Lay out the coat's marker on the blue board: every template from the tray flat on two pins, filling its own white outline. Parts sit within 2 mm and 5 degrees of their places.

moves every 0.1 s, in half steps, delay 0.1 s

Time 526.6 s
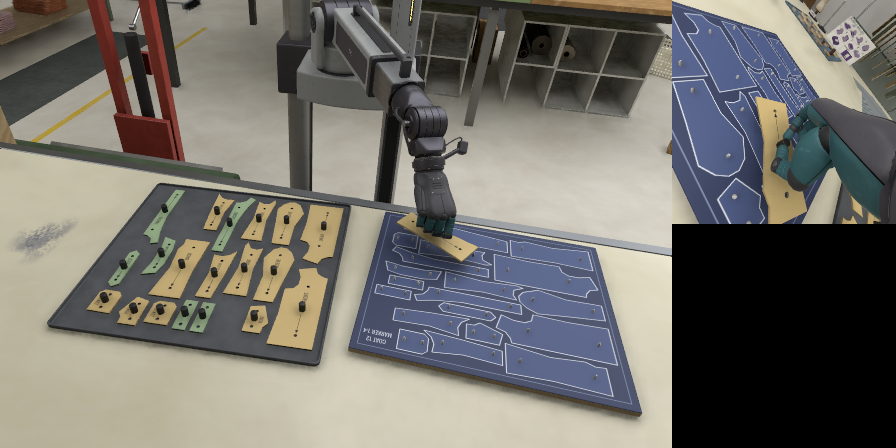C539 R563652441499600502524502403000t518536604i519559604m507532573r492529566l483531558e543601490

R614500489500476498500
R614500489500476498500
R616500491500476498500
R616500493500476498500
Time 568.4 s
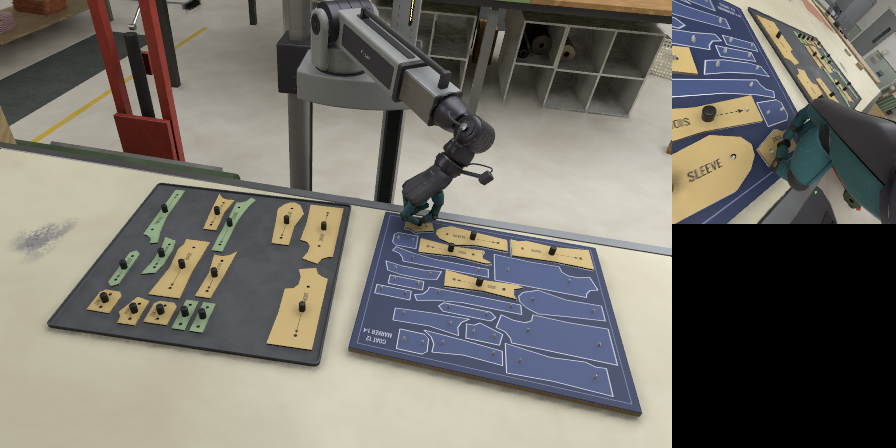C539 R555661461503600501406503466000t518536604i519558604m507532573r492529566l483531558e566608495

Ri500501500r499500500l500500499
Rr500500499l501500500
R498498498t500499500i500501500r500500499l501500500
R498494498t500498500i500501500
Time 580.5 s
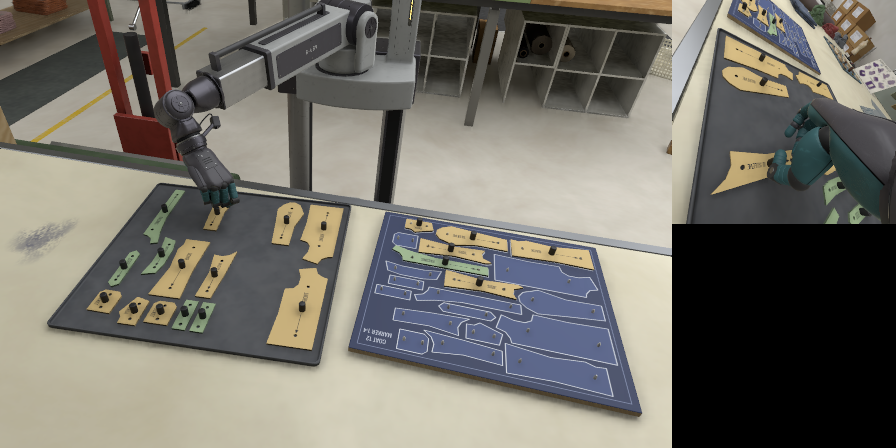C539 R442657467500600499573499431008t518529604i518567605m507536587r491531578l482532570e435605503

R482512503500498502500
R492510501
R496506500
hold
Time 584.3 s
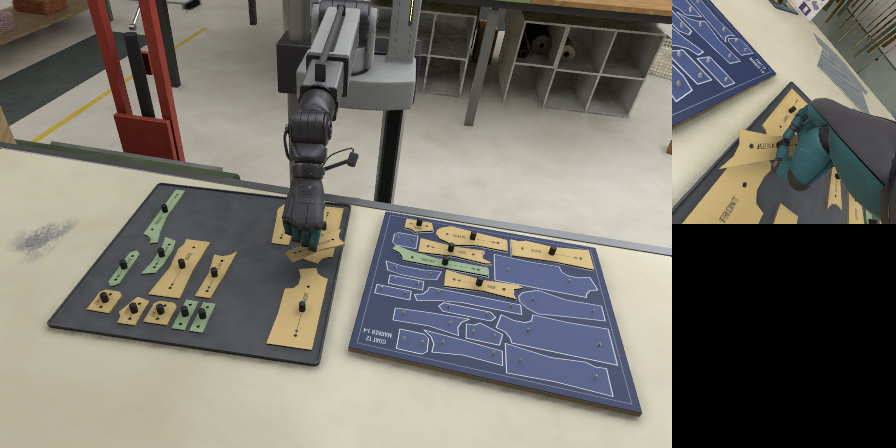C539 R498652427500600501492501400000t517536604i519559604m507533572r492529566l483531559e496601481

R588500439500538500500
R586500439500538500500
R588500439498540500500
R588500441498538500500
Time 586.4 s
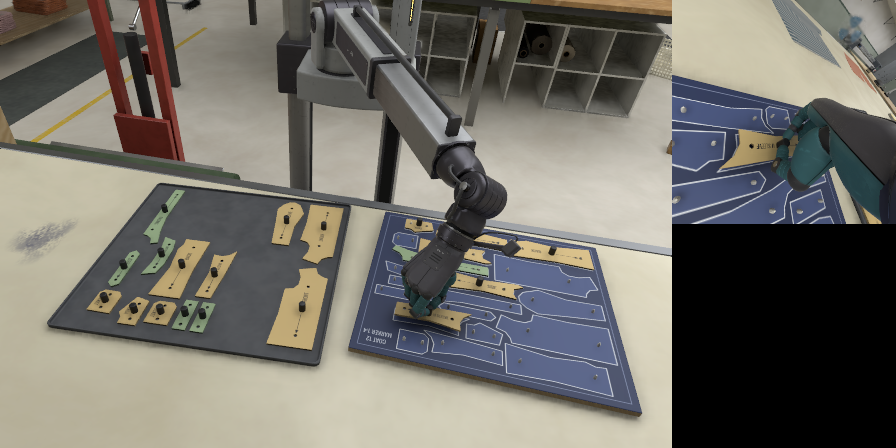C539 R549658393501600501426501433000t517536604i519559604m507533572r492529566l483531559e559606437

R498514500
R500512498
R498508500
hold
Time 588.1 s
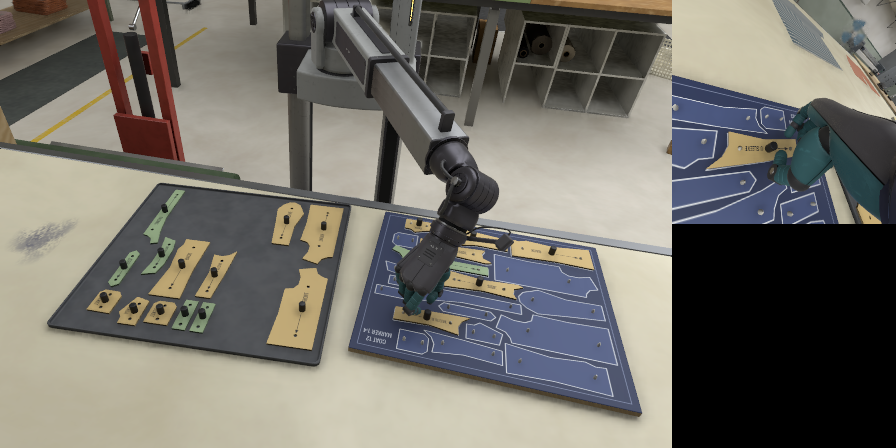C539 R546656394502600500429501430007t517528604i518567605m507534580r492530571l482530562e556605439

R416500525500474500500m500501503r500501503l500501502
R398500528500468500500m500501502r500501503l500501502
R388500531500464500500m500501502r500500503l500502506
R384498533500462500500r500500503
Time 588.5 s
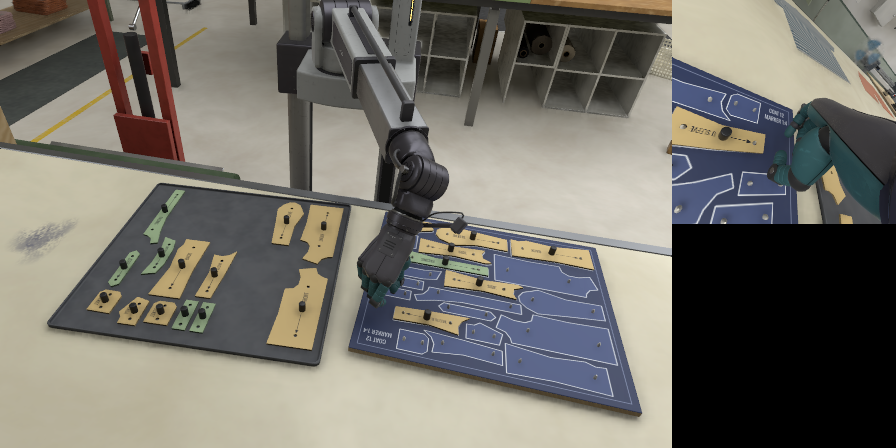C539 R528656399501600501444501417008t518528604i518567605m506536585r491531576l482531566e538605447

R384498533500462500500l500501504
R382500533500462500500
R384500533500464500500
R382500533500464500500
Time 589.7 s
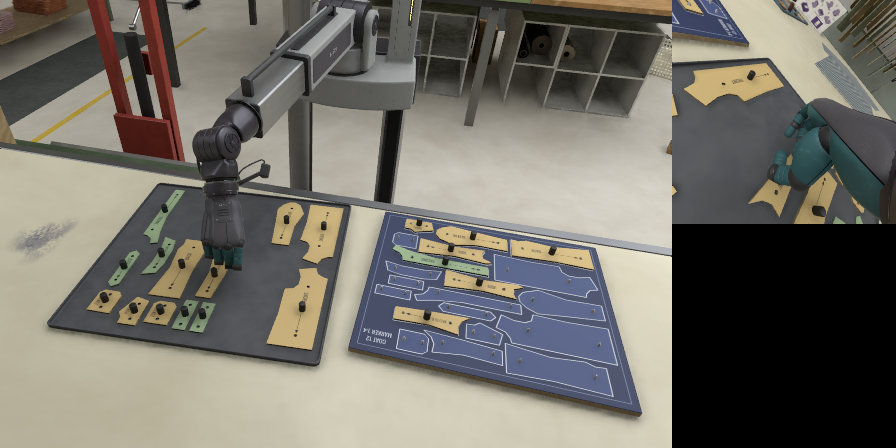C539 R456656420500600500522500403008t517528604i518567605m506536587r491531579l482532570e459605469

R384500531500462500500
R388500531500464500500
R394500530500466500500
R410504525502470500500
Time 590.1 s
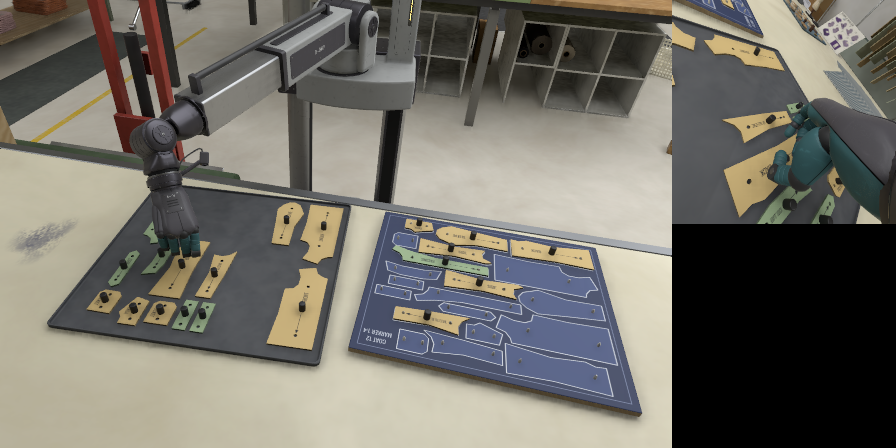C539 R433656426500600499547499412008t517528604i518567605m506536587r491531579l482532570e432605471

R425508520502476502500
R447512514500484502500
R467514509500490500500
R480512506502494500500
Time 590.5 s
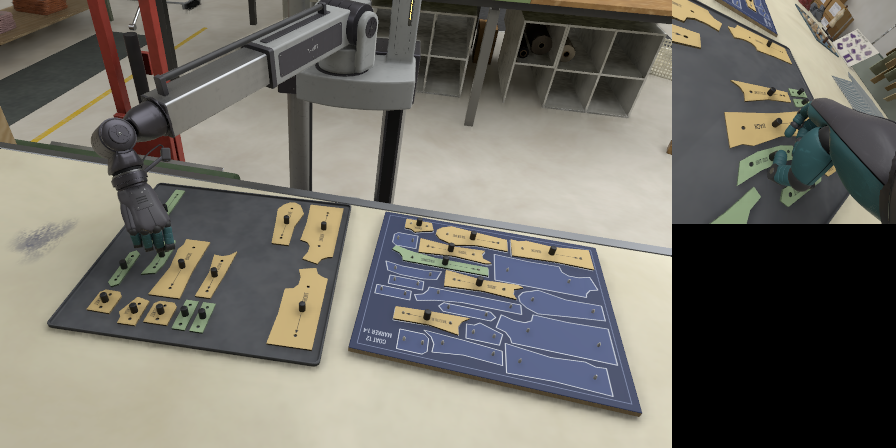C539 R419658430500600499560499420008t517528604i518567605m506536587r491531579l482532570e415606471

R492510501
R498506500500498500500
R500504500
hold
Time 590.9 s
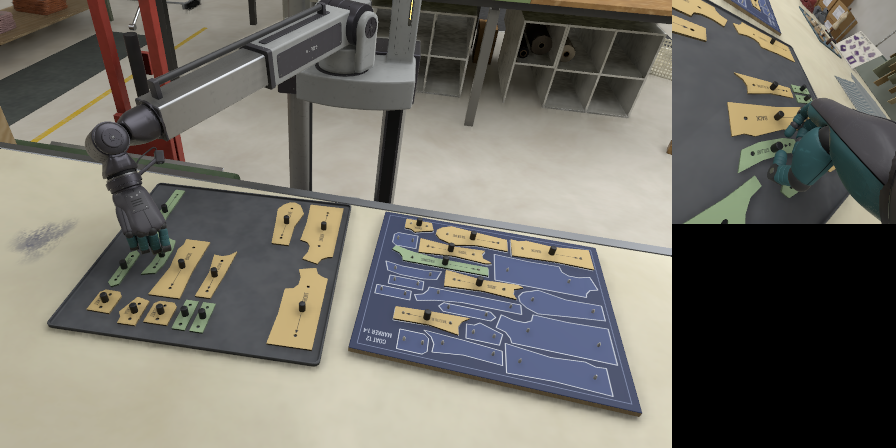C539 R417659431500600499562499422008t517528604i518567605m506536587r491531579l482532570e411608471

hold
hold
R500508500t500503500i500497499
R502518500t500505500i500495499
R502520500
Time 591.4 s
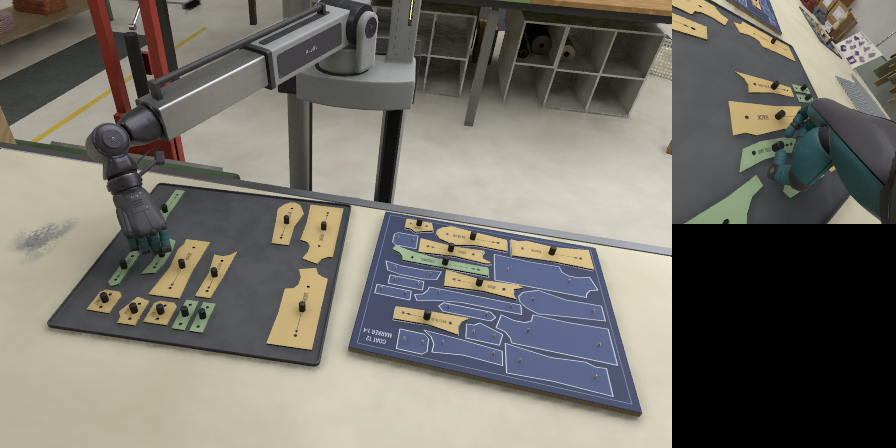C539 R417661431500600499562499422006t518529604i518565605m506536587r491531579l482532570e411609471

R502516498t500503500i501496499
R500510498i501496499
Rt500502500i501496499
Rt500503500i500496500
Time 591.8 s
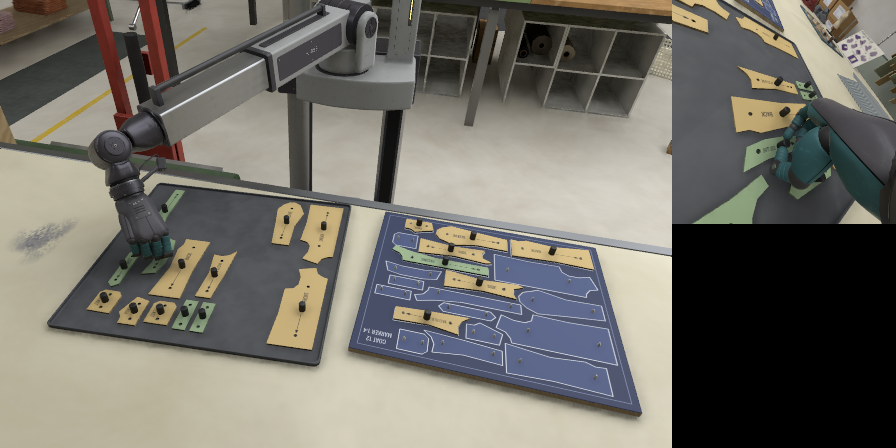C539 R417664431500600499562499422000t517534604i519560604m506536587r491531579l482532570e411612471

Rt500499499i499500500
Rt500501498i500498498m500499498r500499497l500500499
Rt501503498i501497498m500498496r500499496l501499496
Rm500498496r500499496
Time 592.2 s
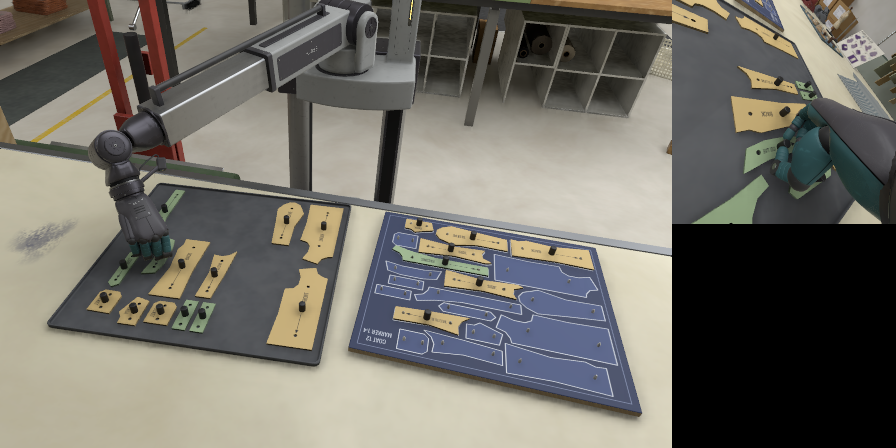C539 R417664431500600499562499422000t517534603i519559603m506536586r491531577l482532569e411612471

R500498500t500503499i500496499m500498496r500499496l502499496
R500490500t500503499m500498496r500499496l501499496
R500480500i501495498m500499496r500499496l501499496
R506468498500502500500m500499496r500499496l501500497
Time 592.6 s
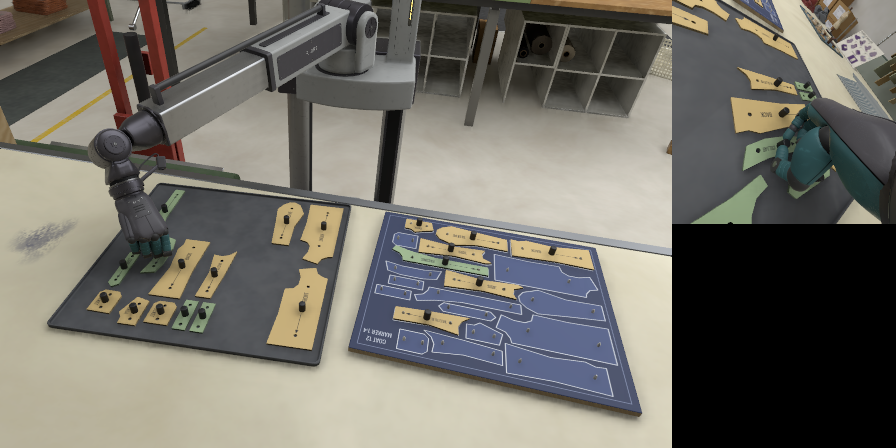C539 R417662431500600499562499422000t518535604i519559604m506533580r492530573l483531563e411611471

R514460497500506500500m500499496r500499496l501500497
R528462498502512500500m500499496r500499496
R546470498502516500500
R566478495500524500500m500500497r500500497
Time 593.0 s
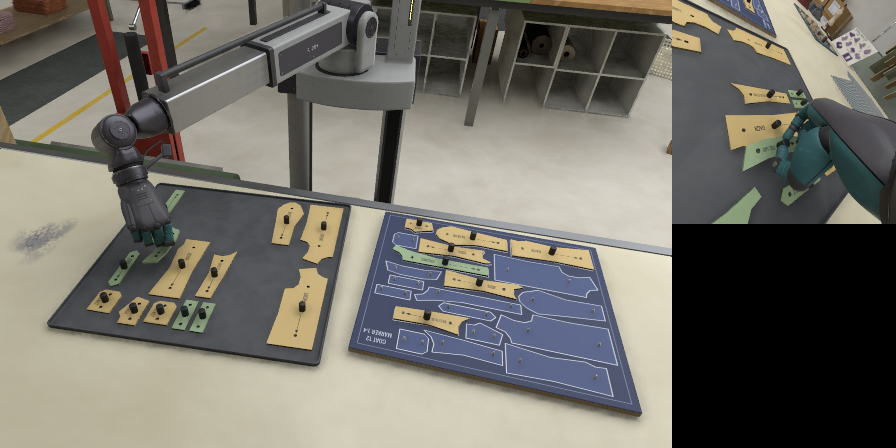C539 R421655431500600500558500418000t518535604i519559604m507532575r492528569l484530560e415605472

R584486496500530500500
R594494495500534500500
R602498494500538500500
R602500494500538500500
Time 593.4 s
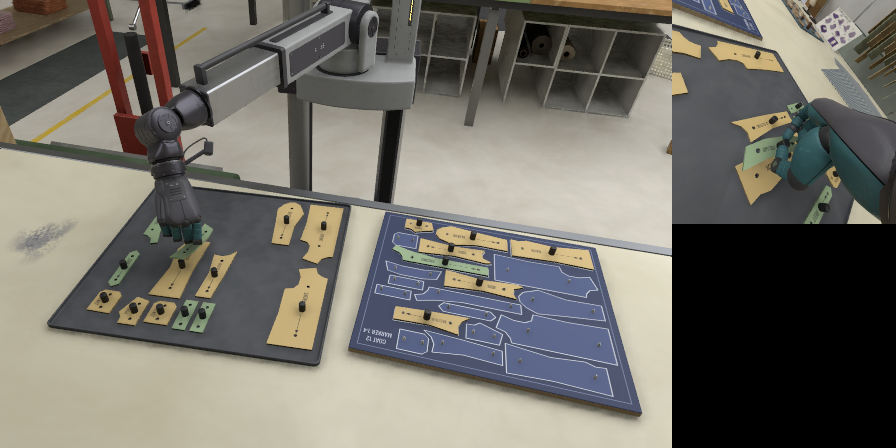C539 R439652430500600500538500408000t518535604i519559604m507532573r492528568l484530559e434602475

R602500494500538500500
R604500492500538500500
R604498492500538500500
R602498494500538502500
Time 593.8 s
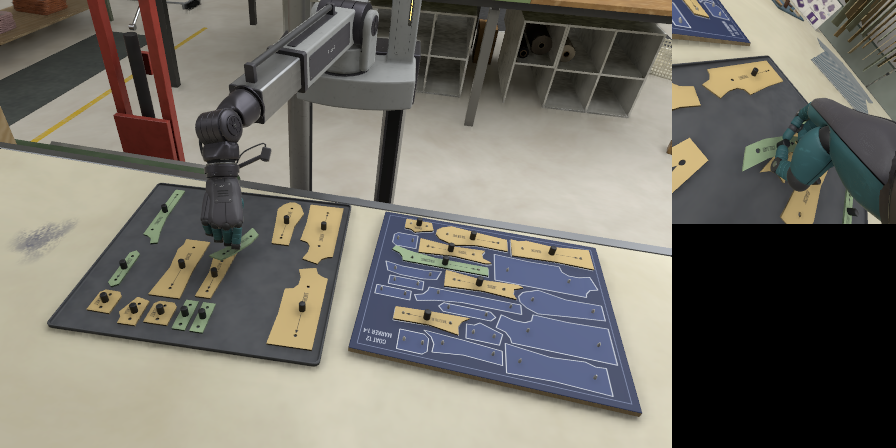C539 R460652429500600501511501401000t518535604i519559604m507532573r492528568l484530559e459601478

R602500494500538500500
R604500494500538500500
R604500492500538500500
R604500492500538500500
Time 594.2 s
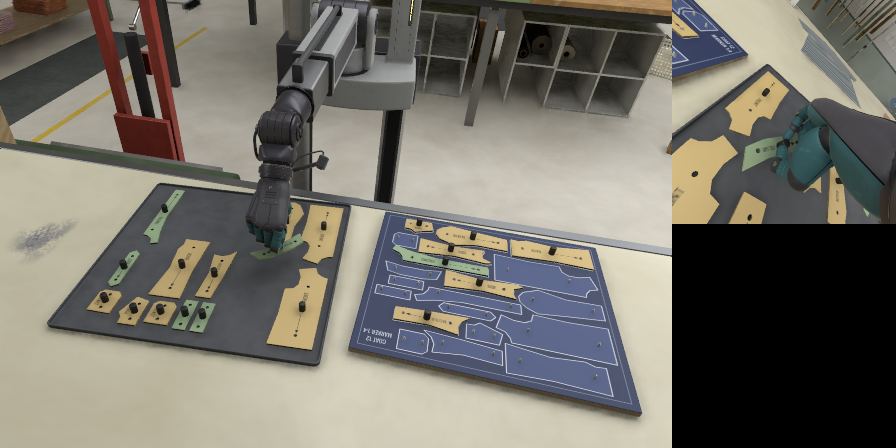C539 R482652427500600501484501401000t518535604i519559604m507532573r492528568l484530559e484601479

R602500494500538500500
R602500494500538500500
R602500492500538498500
R602500492500538498500
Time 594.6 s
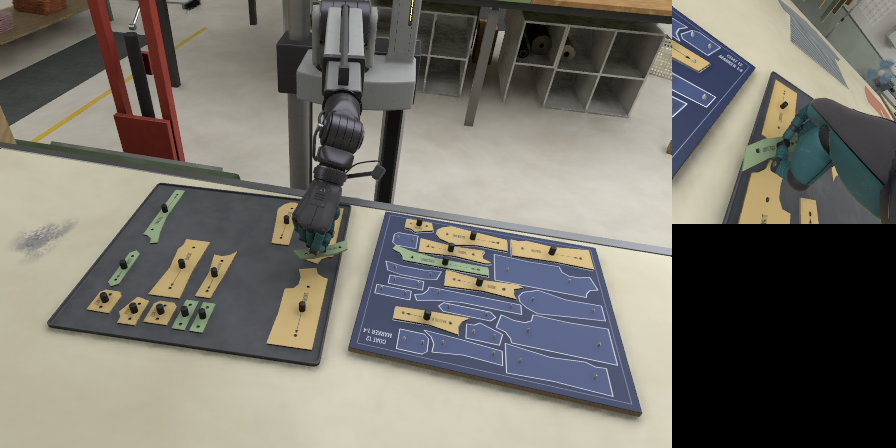C539 R503652426500600501458500409000t518535604i519559604m507532573r492528568l484530559e508601478

R604500494502538498500
R602500494502538500500
R600500492500538500500
R594500493500536500500
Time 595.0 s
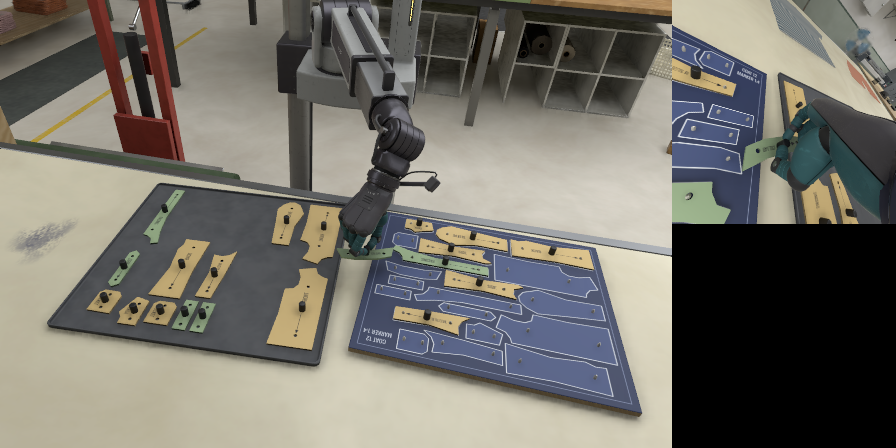C539 R525652425500600501434501424000t518535604i519559604m507532573r492528568l484530559e532601473

R588500493500534498500
R572504494502528498500
R556512496502520498500
R536520497502514500500
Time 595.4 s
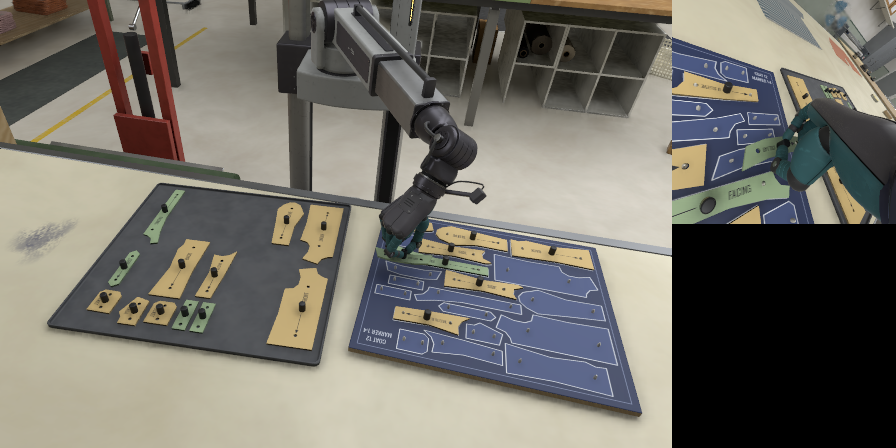C539 R542653424501600501419501441000t518535604i519559604m507532573r492528568l484530559e552601467

R522524498500508500500
R510520499500504500500
R504514500
R500508500
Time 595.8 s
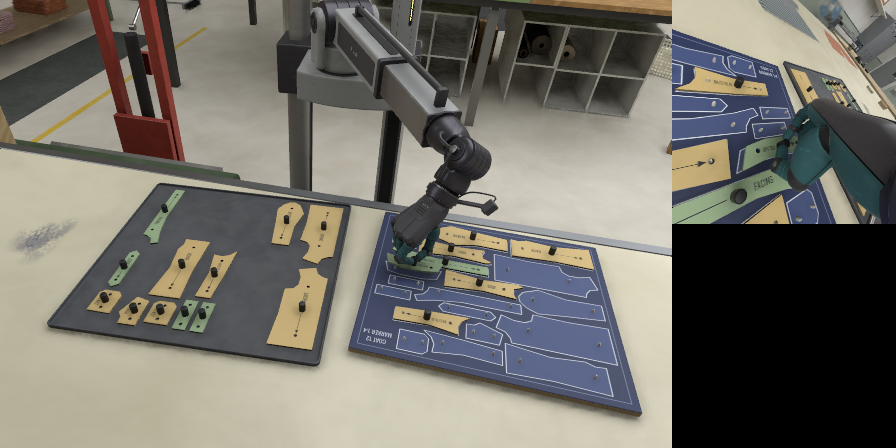C539 R547657424501600501416501446000t518535604i519559604m507532573r492528568l484530559e558605465

R498504500500500498500
hold
hold
R498502498500498500500
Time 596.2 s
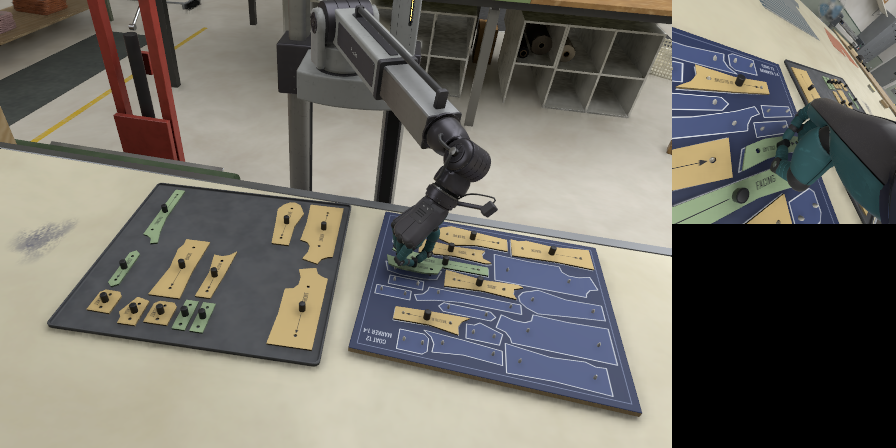C539 R547658424502600501416502446000t518535604i519559604m507532573r492528568l484530559e558606465

R498504496500496500500
R498510498
R498516500
R498514500
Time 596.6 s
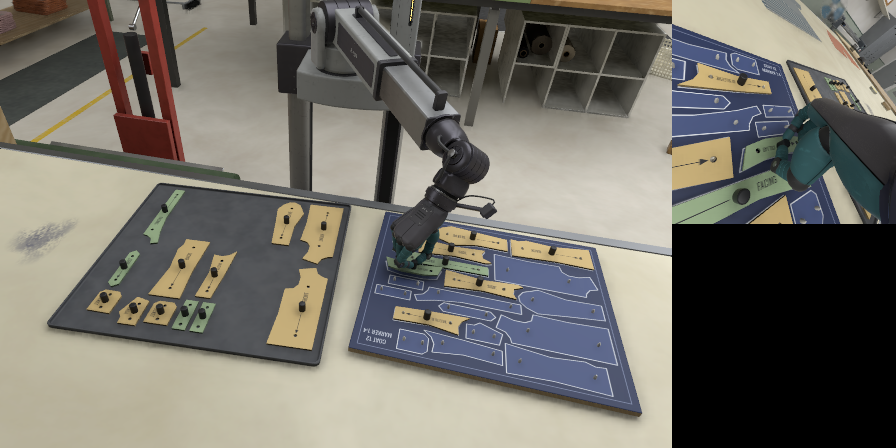C539 R547660424502600501417502445000t518535604i519559604m507532573r492528568l484530559e558607465

R498506498
R498502498
hold
hold
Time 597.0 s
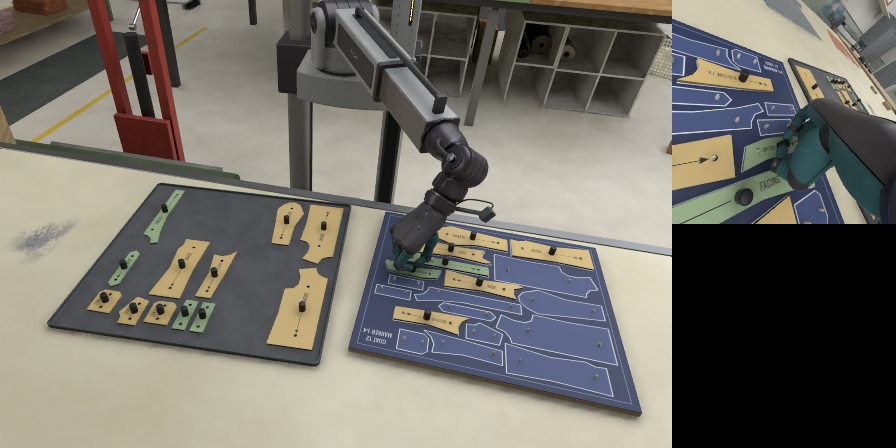C539 R546661424502600501417502445000t518535604i519559604m507532573r492528568l484530559e558609465

hold
Rt499501499i500498499
R498502500t500500499i500499500r500500501
Rt500499500i500501500r500500501
R498500500r500500499
R498494498t500499500i500501500r500500499
R498488498500498500500t500498500i500501500
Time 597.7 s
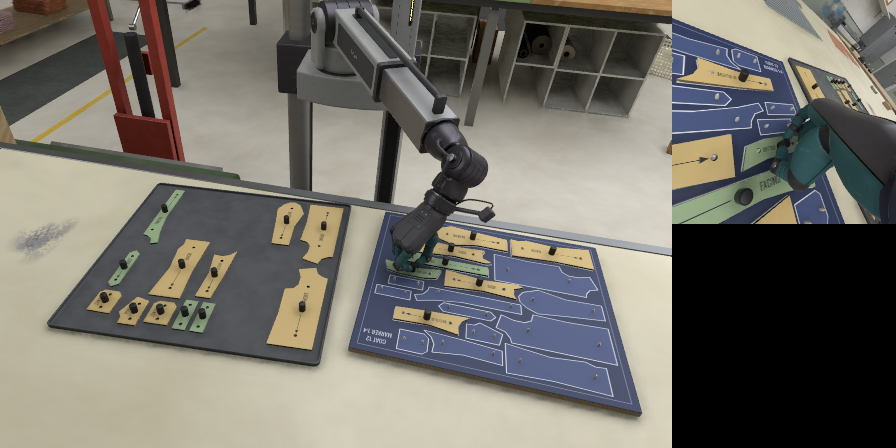C539 R546661424502600501417502445000t518534604i519560604m507532573r492528568l484530559e558609465

R496478498500496500500t500494500i500505501m500500501
R490470497500492500500t500493502i499507501m500501507r500500503l499501504
R479478490500482500500t500496500m500502509r499502505l499500505
R469490484500472500500i499502500m500503509r499502506
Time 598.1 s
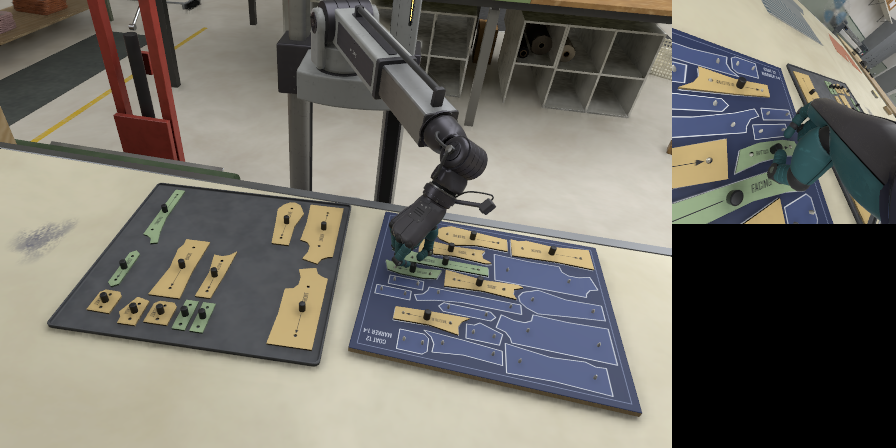C539 R545656423501600501419502441006t518528605i518566605m507533577r492529570l483531561e557605465

R456498479500460500500t499501499m500503507r499502505l499501507
R448500474500450500500m500501503r500501504
R438500471500442500500m500501503l500501502
R433500469498438498500l500501502
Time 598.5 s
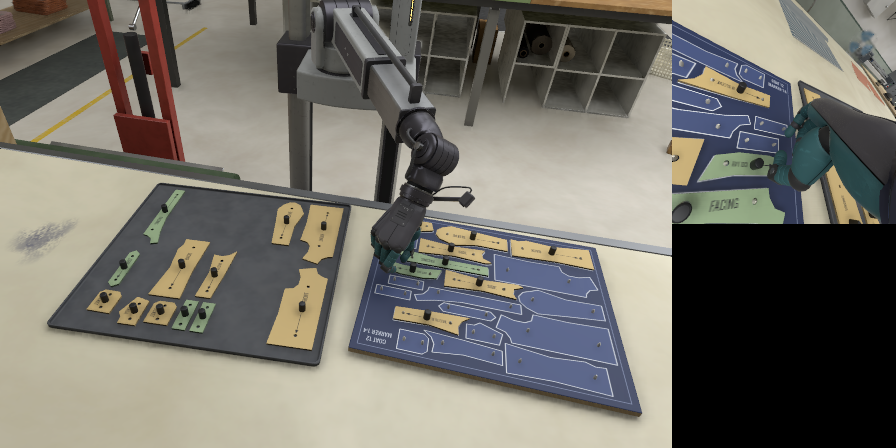C539 R536656418501600502441502419008t517528604i518567605m507535585r491531577l482531568e545604466

R431500467498436498500l500501502
R431500467498436500500
R431500467498436500500
R431500467498436498500
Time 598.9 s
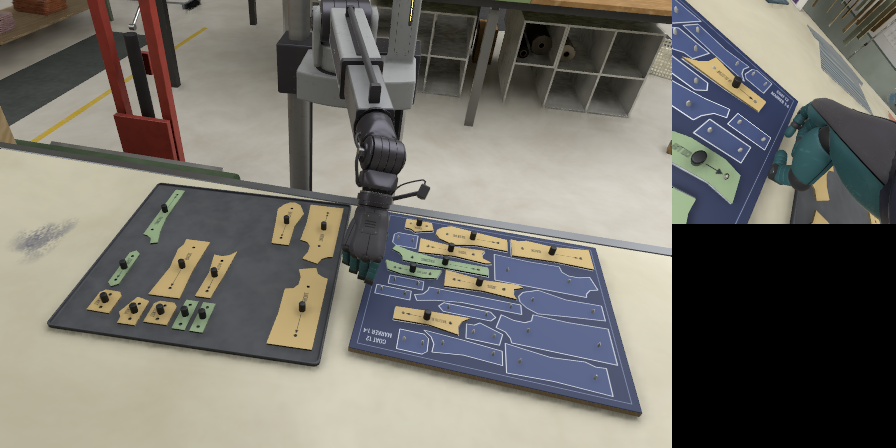C539 R523656412500600501483501401008t517529604i518567605m507536587r492531578l482532570e524604464

R431500467498436498500
R431500467498436498500
R431500467500434498500
R433500467500436498500
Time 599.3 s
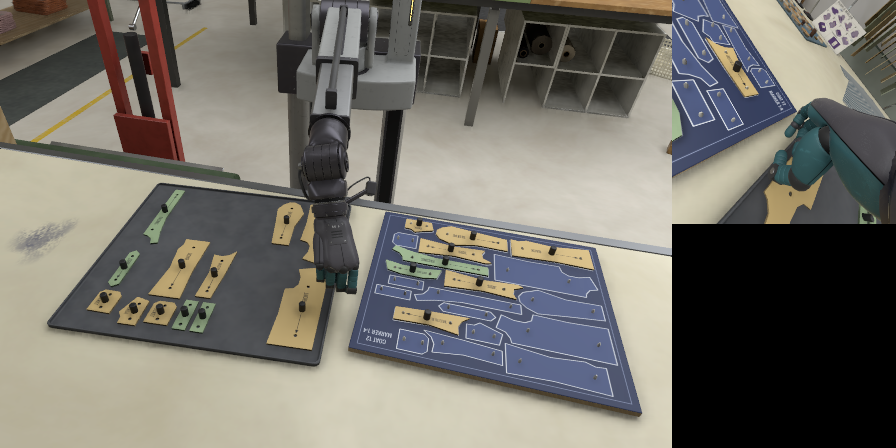C539 R509656405499600500529500404008t517529604i518567605m507536587r492531578l482532570e502605457

R435500469500440498500
R442500472500446498500
R452504476500454498500
R462510481500464498500
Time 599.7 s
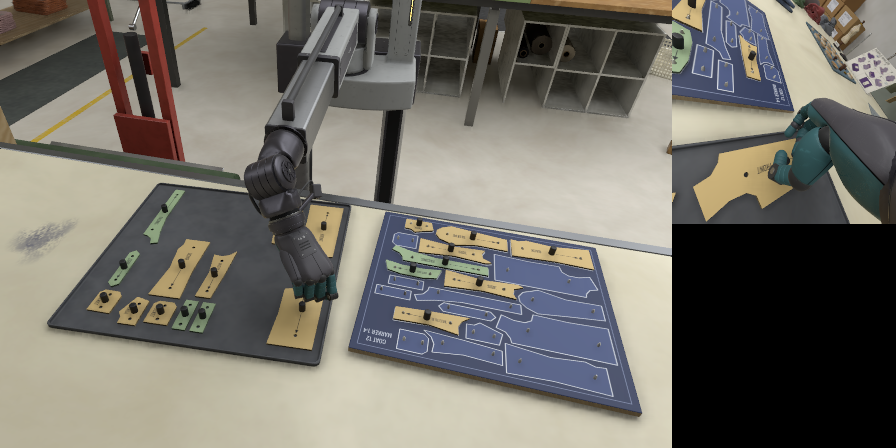C539 R497656399500600500565500424008t517529604i518567605m507536587r492531578l482532570e482605444

R473514488500476500500
R483514493500486500500
R492510497500492500500
R496508498
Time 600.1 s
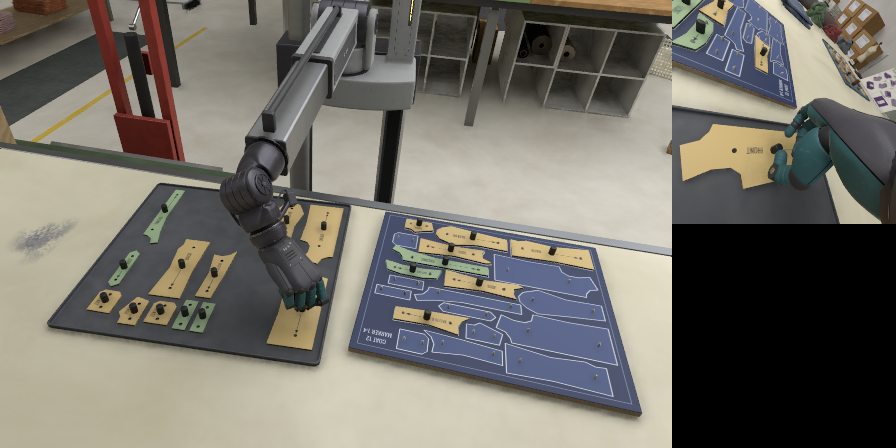C539 R492659397500600499576500436008t517529604i518567605m507536587r492531578l482532570e473607437

hold
hold
hold
R500508500t500503500i500496499
R500518500t500505500i500495499
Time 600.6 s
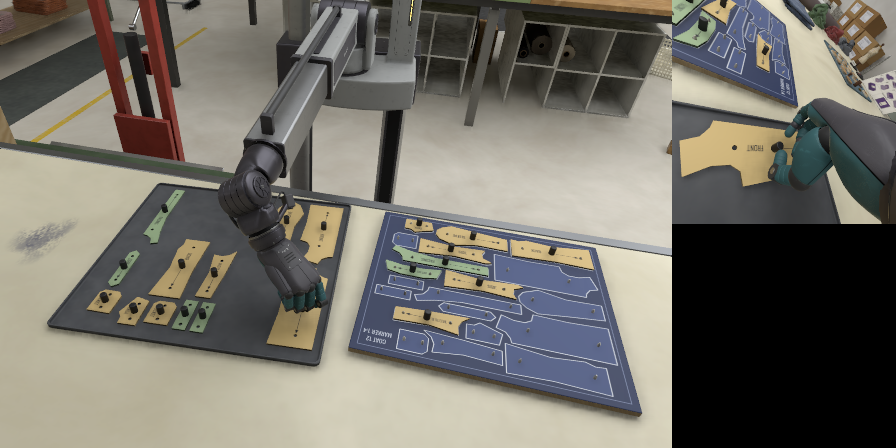C539 R492659397500600499577500436008t517529604i518567605m507536587r492531578l482532570e473608436

R500520500i501495499
R498516500i501495499
R498508500i501495499
Rt500502500i500495499
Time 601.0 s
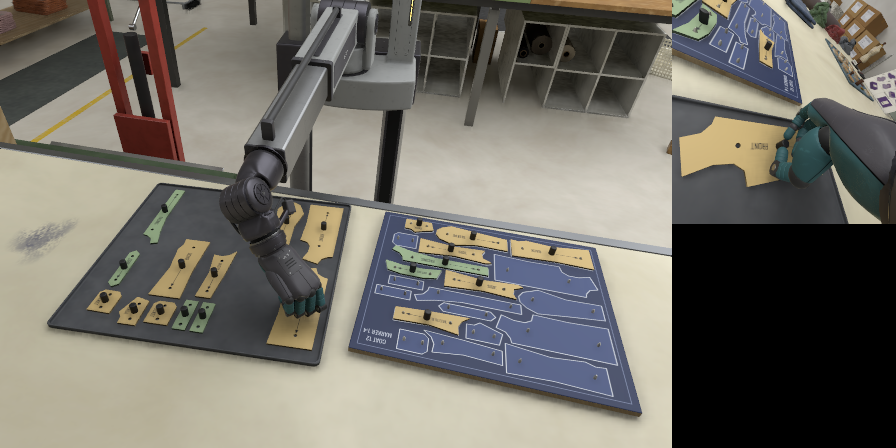C539 R492663397500600500577500436000t517533604i519561604m507536587r492531578l482532570e473611436

Rt501501500i499500500
Rt501501498i501499499m500500499r500500499l501500500
Rt501502498i501497498m500498496r500499496l501499496
Rt500502498l502499496
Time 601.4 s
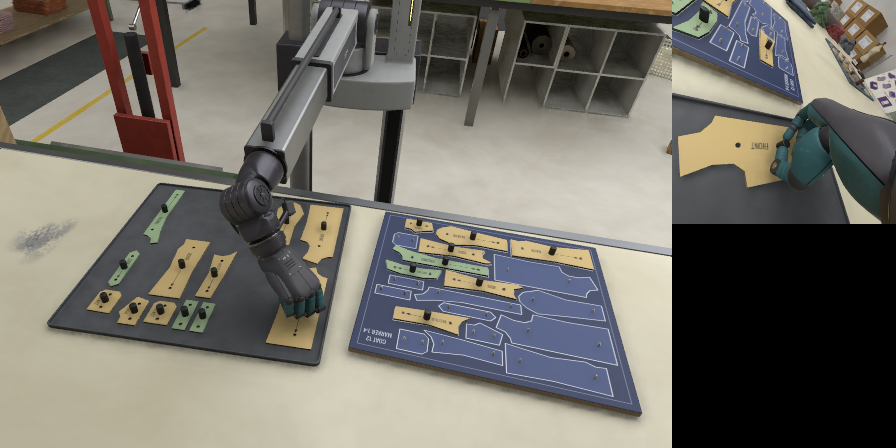C539 R492663397500600499577500436000t518534604i519559604m507536586r492531577l482532569e473612436

Rt500503499i501495498m500498496r500499496l502499496
Ri500495498m500498496r500499496l501499496
R500492498m500498496r500499496l501499496
R500482500t500503498m500499496r500499496l501500497
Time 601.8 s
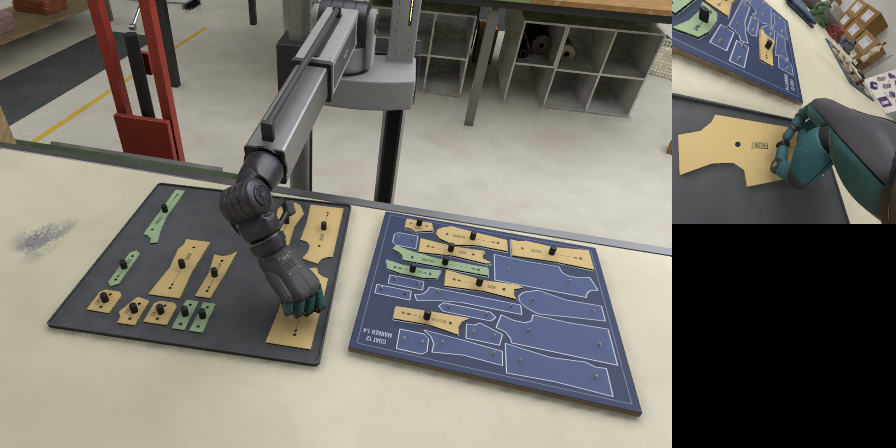C539 R492663397500600499577500436000t518535604i519558604m507533581r492530573l483531563e473612436

R504468502500502500500m500499496r500499496l501500498
R512458503500506500500
R531460506502512500500m500500497r500500496l500500498
R549468510500520500500
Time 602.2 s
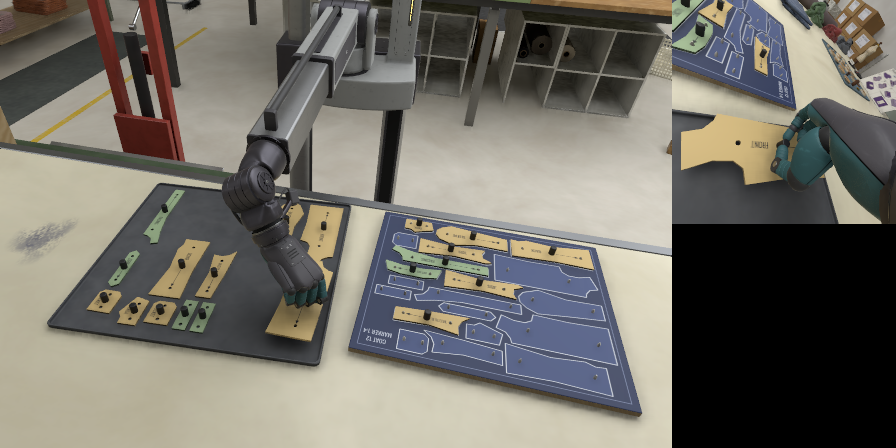C539 R494657397500600499575500434000t518535604i519559604m507532576r492529569l484530560e474606437

R573476516500530500500
R590484521500536500500t499502498i501495497m500500498r500500497
R604492524500542500500
R610498524500544500500
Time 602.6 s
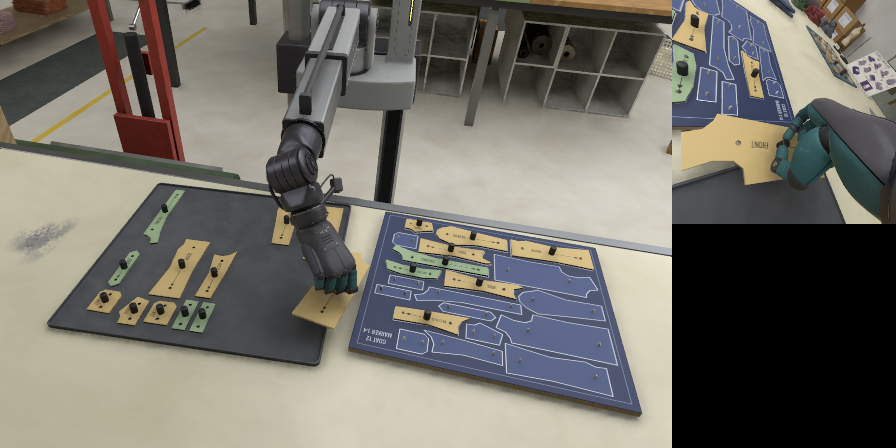C539 R510652401500600500559500419000t518536604i519559604m507532574r492529567l483530558e490602444

R614498525500546500500
R614498525500546500500
R612498525500546500500
R612500523500546500500
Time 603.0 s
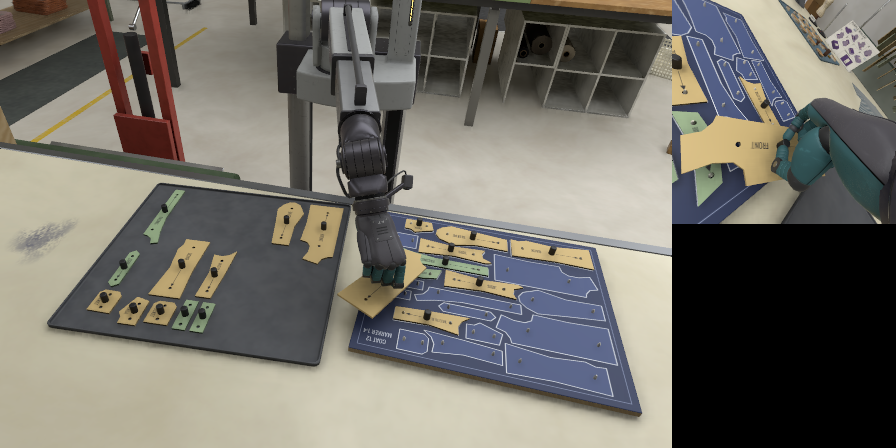C539 R533652406500600501529501404000t518536604i519559604m507532573r492529566l483530558e516601455

R612500523500546500500
R612500525500546500500
R612498525500546500500
R612498523500546500500
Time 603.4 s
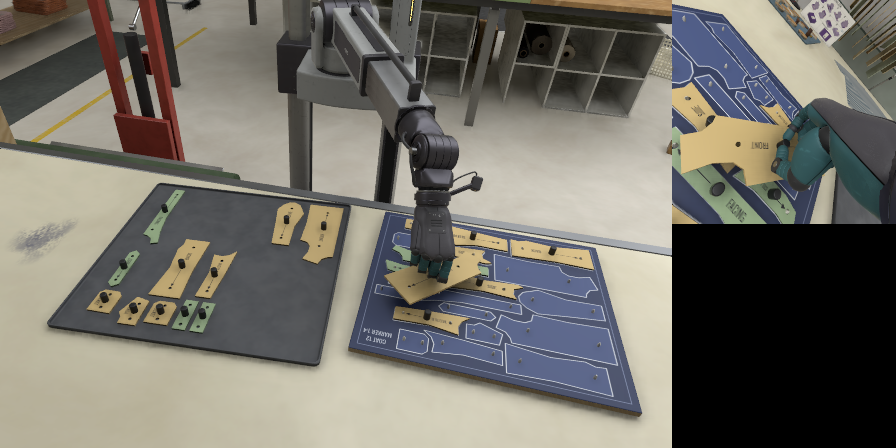C539 R557652411500600501496501400000t518536604i519559604m507532573r492529566l483530558e544601462

R610498524500546500500
R612500523502546500500
R612500525502546498500
R610500524500546498500
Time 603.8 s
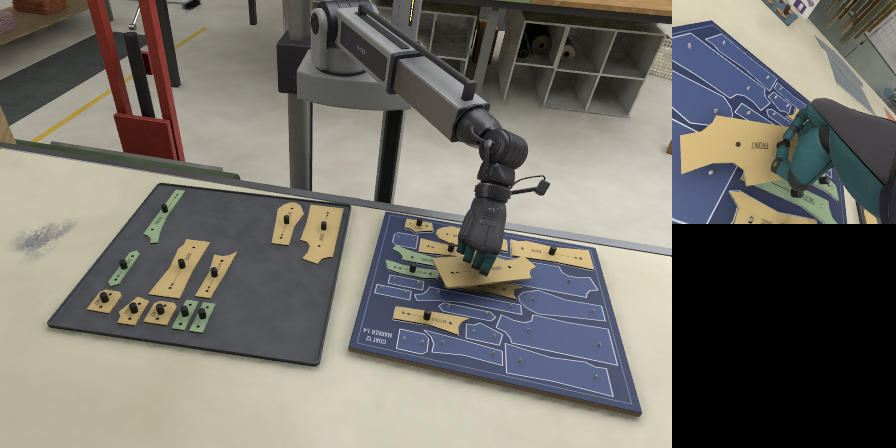C539 R581652416500600501464501407000t518536604i519558604m507532573r492529566l483530558e572601465

R604498522500544500500
R598500521502540500500
R577504516502532500500
R561510513500526500500
